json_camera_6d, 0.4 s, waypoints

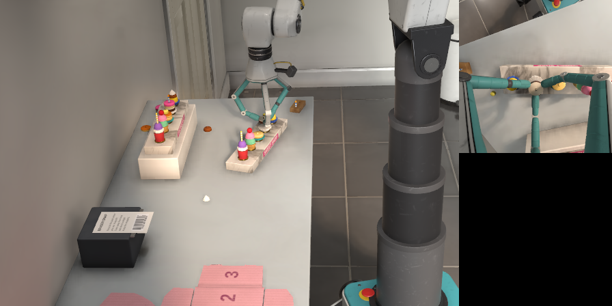R 93 -66 2011, 8 87 49, -80 35 -49, 24, tips 0 -17 167, 16 9 167, -17 9 167. Base. Camera 964, -8 -87 -49
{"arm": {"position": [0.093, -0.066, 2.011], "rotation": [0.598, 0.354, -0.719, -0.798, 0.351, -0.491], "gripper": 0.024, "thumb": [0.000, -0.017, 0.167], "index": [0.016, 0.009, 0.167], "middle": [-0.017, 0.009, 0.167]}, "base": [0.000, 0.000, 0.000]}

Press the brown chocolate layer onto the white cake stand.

{"arm": {"position": [0.095, -0.056, 2.018], "rotation": [0.598, 0.355, -0.718, -0.798, 0.350, -0.492], "gripper": 0.009, "thumb": [0.000, -0.014, 0.165], "index": [0.012, 0.007, 0.165], "middle": [-0.012, 0.007, 0.165]}, "base": [0.000, 0.000, 0.000]}
